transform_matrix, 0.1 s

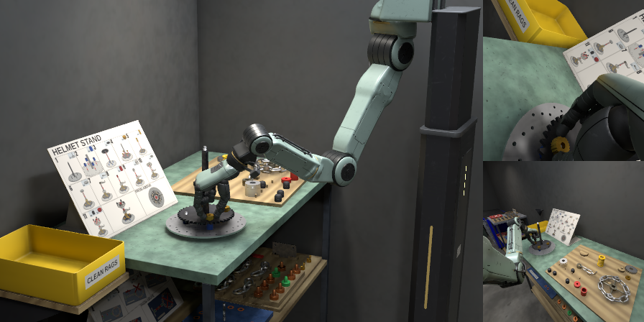R 415 549 65, 14 -11 -98, 82 57 6, 8, tips 13 36 148, 24 74 149, 8 53 77, -14 50 69. Camera -606 2164 763, 47 -84 -27, -87 -49 0
matrix: -0.553 0.822 0.139 0.415 0.817 0.567 -0.105 0.549 -0.165 0.055 -0.985 0.065; gripper: 0.008; thumb: 0.013 0.036 0.148; index: 0.024 0.074 0.149; middle: 0.008 0.053 0.077; ring: -0.014 0.050 0.069

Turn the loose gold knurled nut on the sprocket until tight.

matrix: -0.537 0.832 0.138 0.421 0.826 0.552 -0.113 0.542 -0.171 0.053 -0.984 0.063; gripper: 0.007; index: 0.023 0.074 0.149; ring: -0.014 0.049 0.069
